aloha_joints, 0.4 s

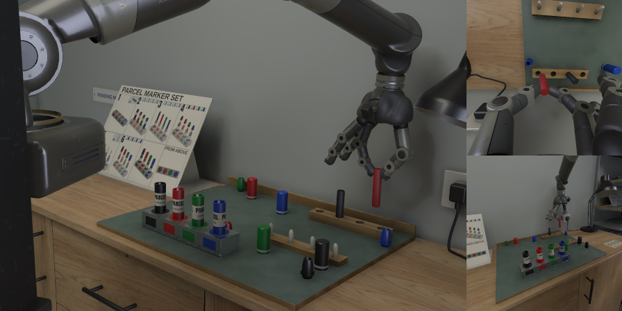R joints 44 63 -1 51 -18 80 -134, 596 -503 173, 3 5 -100, 42 90 6, 11, tips 0 -19 175, 30 106 171, 0 16 178, -30 106 171. Torso joints 861. Base. Camera -653 -564 480, 93 29 -23, 31 -95 2
[0.766, 1.092, -0.021, 0.888, -0.311, 1.389, -2.336, 0.08, 0.000, -0.019, 0.175, 0.030, 0.106, 0.171, 0.000, 0.016, 0.178, -0.030, 0.106, 0.171, 0.861, 0.000, 0.000, 0.000]

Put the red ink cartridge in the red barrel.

[0.715, 0.842, 0.000, 1.322, -0.248, 1.164, -2.205, 0.00, 0.000, -0.001, 0.168, 0.030, 0.095, 0.175, 0.000, -0.012, 0.164, -0.030, 0.100, 0.175, 0.861, 0.000, 0.000, 0.000]
